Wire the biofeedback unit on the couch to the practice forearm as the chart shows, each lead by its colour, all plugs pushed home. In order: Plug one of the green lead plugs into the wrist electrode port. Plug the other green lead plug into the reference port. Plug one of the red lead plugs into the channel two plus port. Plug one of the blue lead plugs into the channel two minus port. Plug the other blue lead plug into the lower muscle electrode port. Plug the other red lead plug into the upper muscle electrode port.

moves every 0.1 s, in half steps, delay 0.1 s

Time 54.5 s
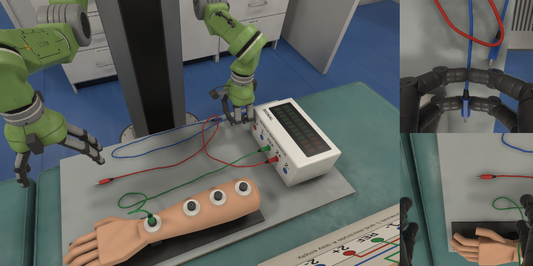C550 R425613324500600500593500538126t518426647i518574647m482574647r482426647e417574397 L524643387499600500464500593000t518507630i518495630m482490629r482510628e504586461

L486446497
L482424487502500502500
L485418471504500502500
L496434442510500502500
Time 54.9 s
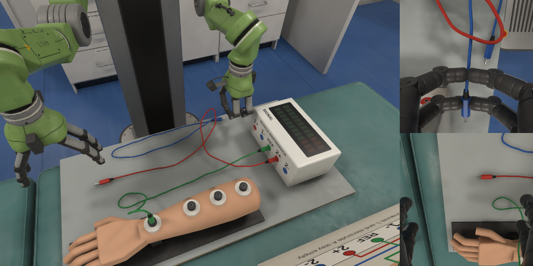C550 R425613324500600500593500538126t518426647i518574647m482574647r482426647e417574397 L521631385498600500464499593000t518507630i518495630m482490629r482510628e505580457

L511456414514502505500e525464385
L522476401516502507500e527468369
L528490399516500505500e529470369
L530504399514500505500e529468373
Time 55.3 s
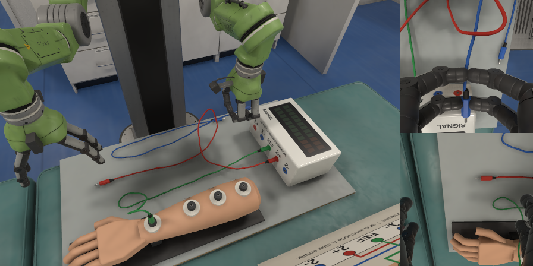C550 R425613324500600500593500538126t518426647i518574647m482574647r482426647e417574397 L524623368495599510465488593000t518507631i518495630m482490629r482510628e511573432

L530510401514500505500
L530514403512500504500
L530520407512500502500
L527532417510500502500
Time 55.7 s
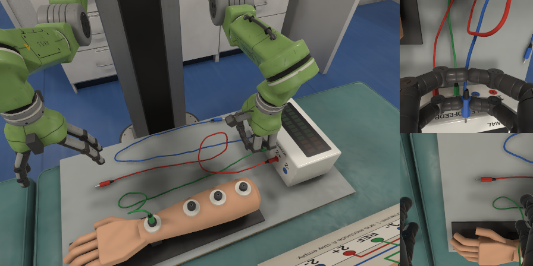C550 R425613324500600500593500538126t518426647i518574647m482574647r482426647e417574397 L531625347491597522466476591000t518507631i518495630m482490629r482510628e519565405

L527544427510500502500
L520556447506500502500
L513564470502500502500
L508562492
